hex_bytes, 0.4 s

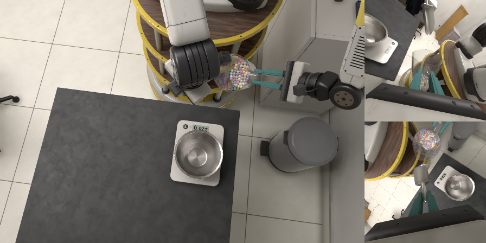R 9 708 292, -6 97 22, 63 21 -75, 15. L 240 811 372, -68 61 41, 14 -44 89, 22. Camera 1745, 1 96 27, 100 -1 0

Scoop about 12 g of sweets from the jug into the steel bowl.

8DF8B58597517FE9BBFE0800800800800800800FF2
